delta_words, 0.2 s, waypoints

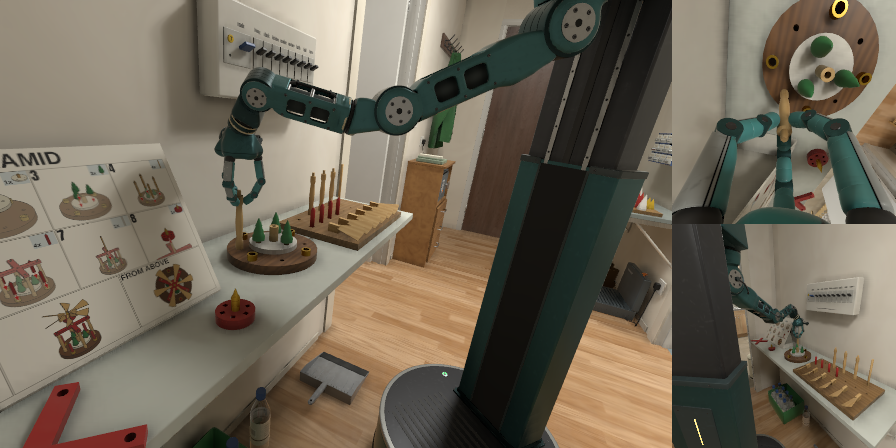R -201 204 724, 0 100 0, 75 0 -66, 14, tips 0 -15 152, 13 8 152, -14 8 152. Base. Camera 1112, 3 32 95, 100 -9 0

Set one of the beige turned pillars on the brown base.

R down 1 tipaway 0 open 2t500499500i502501500m499501500 B500500500
